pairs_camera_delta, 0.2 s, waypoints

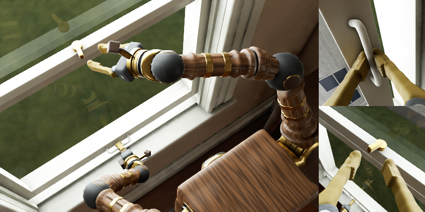R -150 -123 958, -80 -18 57, 44 -83 36, 37. L -175 179 1685, -48 -45 75, 30 72 62, 2. Camera 2536, -3 -41 -91

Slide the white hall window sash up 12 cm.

R: position x=+2 y=-7 z=-27 rotation rx=+0.3 ry=-0.3 rz=+0.1 | L: position x=+3 y=-9 z=-30 rotation rx=+0.5 ry=-0.2 rz=+0.4 grip=-2
